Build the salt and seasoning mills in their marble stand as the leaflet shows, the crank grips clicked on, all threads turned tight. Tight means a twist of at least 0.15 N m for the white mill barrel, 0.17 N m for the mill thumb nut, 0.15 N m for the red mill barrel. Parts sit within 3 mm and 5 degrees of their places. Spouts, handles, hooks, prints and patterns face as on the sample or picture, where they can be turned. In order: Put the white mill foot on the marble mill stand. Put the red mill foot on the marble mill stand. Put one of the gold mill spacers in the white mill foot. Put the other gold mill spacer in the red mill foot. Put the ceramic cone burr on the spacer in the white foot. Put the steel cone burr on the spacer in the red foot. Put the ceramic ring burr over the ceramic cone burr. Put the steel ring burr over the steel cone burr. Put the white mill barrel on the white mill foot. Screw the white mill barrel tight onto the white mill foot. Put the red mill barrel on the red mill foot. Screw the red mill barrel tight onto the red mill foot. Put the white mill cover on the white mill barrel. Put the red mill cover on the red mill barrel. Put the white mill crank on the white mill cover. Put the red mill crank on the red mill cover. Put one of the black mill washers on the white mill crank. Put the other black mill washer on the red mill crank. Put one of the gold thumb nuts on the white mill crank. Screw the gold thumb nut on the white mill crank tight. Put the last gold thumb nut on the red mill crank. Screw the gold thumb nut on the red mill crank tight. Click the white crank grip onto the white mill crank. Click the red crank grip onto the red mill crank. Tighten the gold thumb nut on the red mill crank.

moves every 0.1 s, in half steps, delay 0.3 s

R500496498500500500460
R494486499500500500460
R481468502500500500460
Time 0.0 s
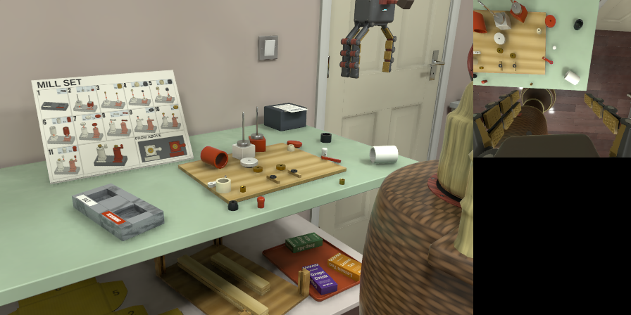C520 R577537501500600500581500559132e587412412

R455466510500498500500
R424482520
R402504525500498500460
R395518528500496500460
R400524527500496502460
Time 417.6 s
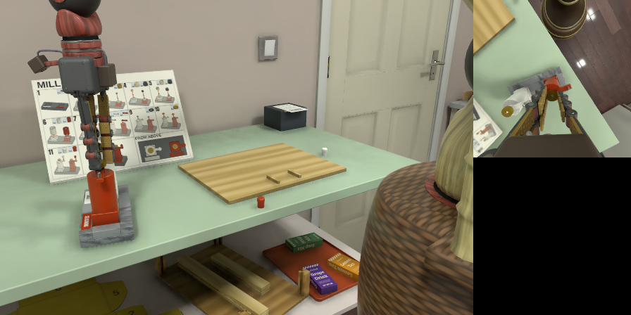C520 R432561422500600500497500400023e521438400

hold
R502496498500492500500
R502496498500454500500
R502496500500412500500
R502496500500386500500
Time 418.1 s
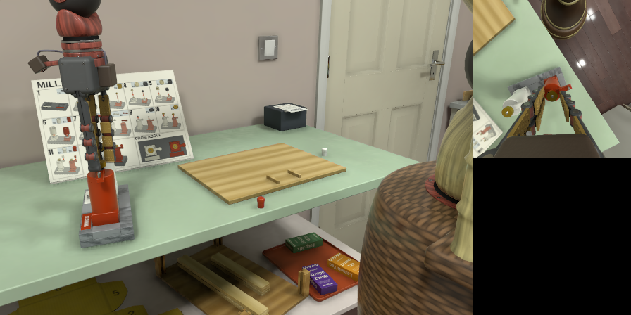C520 R432561422500600500499500400034e521438400

R504496501500382500500
R504496499500380500500
R504496499500380500500
R502496498498382500500
R502496500498382500500
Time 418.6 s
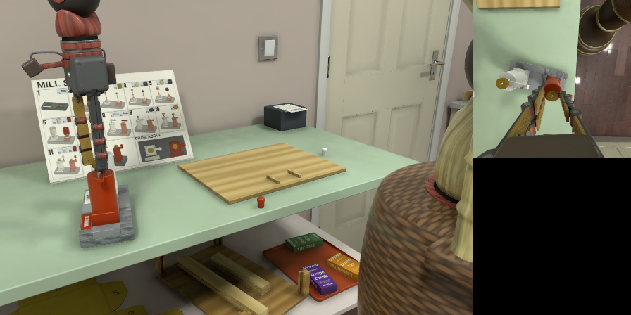C520 R432561422500600501571500430034e521438400

R504496501500382500500
R504496501500380500500
R504496499500380500500
R502496498500382500500
R502498498500382500500
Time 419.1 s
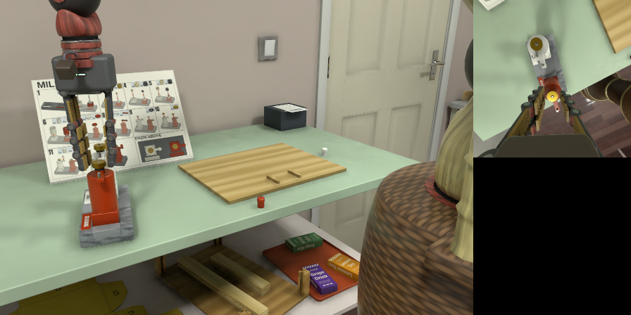C520 R432561422500600500596500527034e521438400

R502496500500382500500
R504496501500380500500
R504496501500380500500
R504496499500382500500
R502496498500382500500
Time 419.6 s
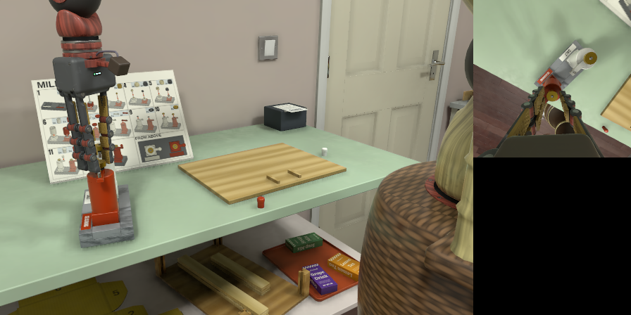C520 R432561422500600500525500597034e521438400

R502496498500382500500
R502498500500380500500
R502496500500380500500
R504496501500382500500
R504496499500382500500
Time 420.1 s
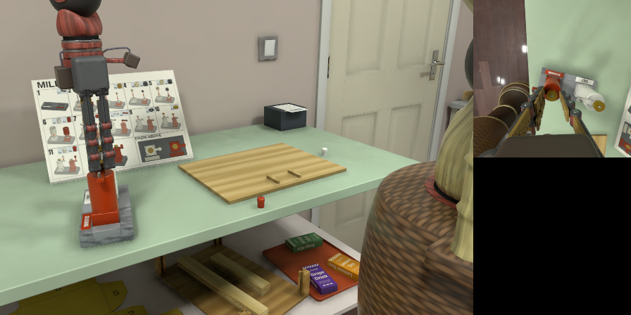C520 R432561422500600500429500570034e521438400

R504496499500382500500
R502496498500380500500
R502496500500380500500
R502496500500382500500
R502496500500390500500
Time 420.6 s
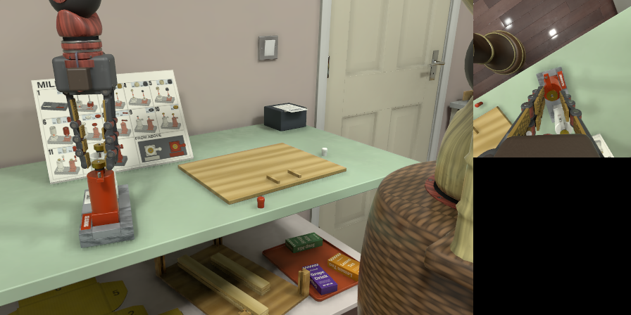C520 R432561422500600500403500474034e521438400

R504496499500428500500
R504496499500470502500
Re495516503
hold
hold
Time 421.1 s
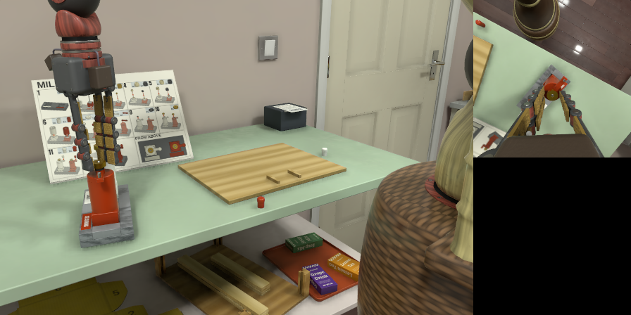C520 R432561422500600501455501411034e521438400

hold
R504498499500506500500
R504496499500542500500
R504496499500580500500
R502496498500602500500
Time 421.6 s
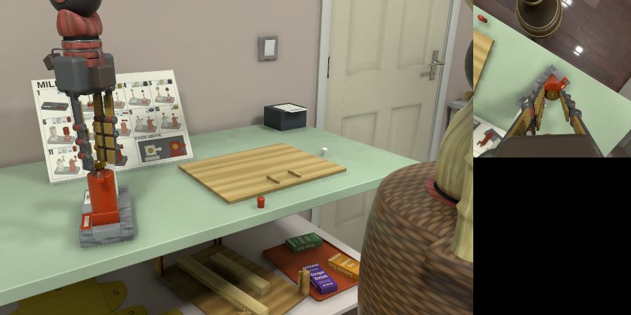C520 R432561422500600500456500410034e521438400

R503496497500600500500
R507496485500566500500
R514496472
R518496467500504500500
R515496469
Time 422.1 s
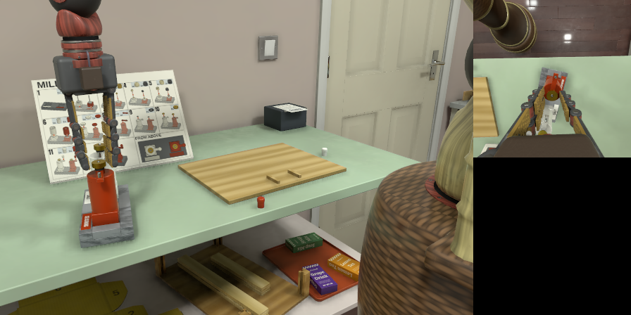C520 R432561421500600500407500463034e521438400

R512502472
R512510476
R510512484
R506508491
R505502497
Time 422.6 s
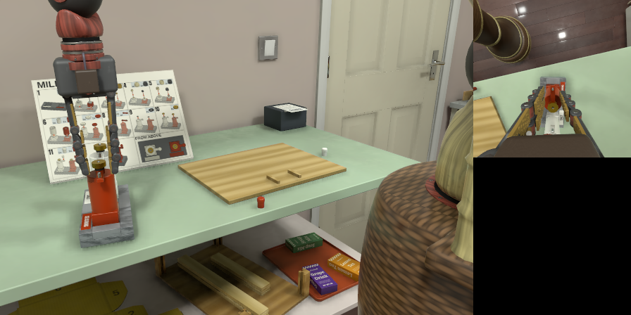C520 R435562414500600500406500465034e523436396

hold
hold
R502496498
hold
hold
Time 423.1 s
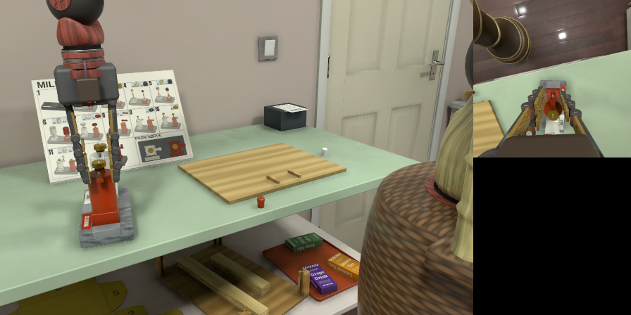C520 R435564412500600500406500465034e523437396

R502496500500500500478
hold
hold
R504496499
hold
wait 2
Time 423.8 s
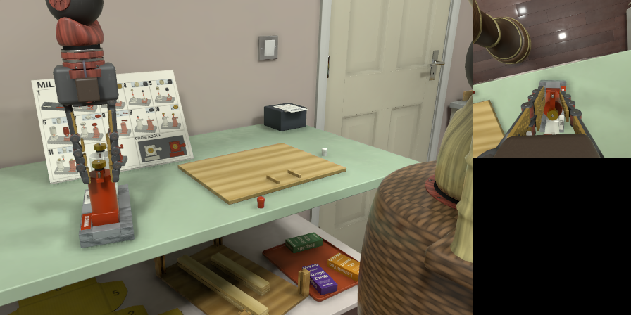C520 R435564413500600500406500465025e523437396

hold
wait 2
R504496499500500502522
hold
hold
R502496500
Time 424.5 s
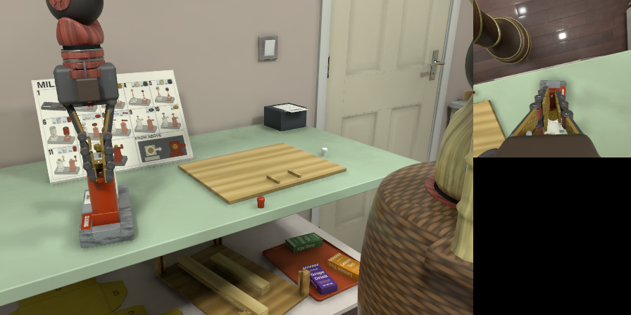C520 R435564412500600500406500465012e523437396

hold
hold
hold
hold
hold
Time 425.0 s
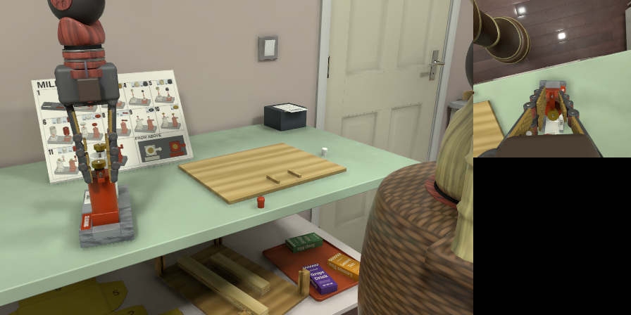C520 R435564413500600500406500465034e523437396

hold
R497492514
R492488527
R490486535
R490486535
R491486531
R492488525500494500500
